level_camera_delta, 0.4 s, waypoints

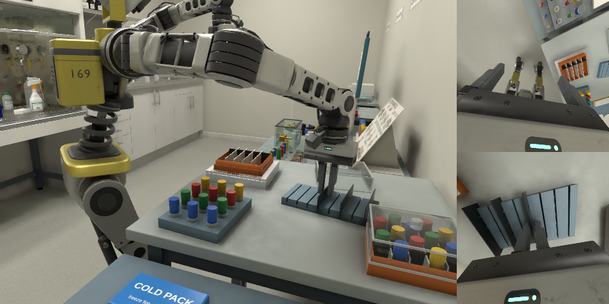R 242 294 709, 0 100 0, -85 0 52, 12. L -25 11 1163, 0 100 0, 51 0 -86, 110. Base. Camera 337, 1 28 96, 100 -3 0

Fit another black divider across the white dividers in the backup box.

R500500500500500500488 B500500500
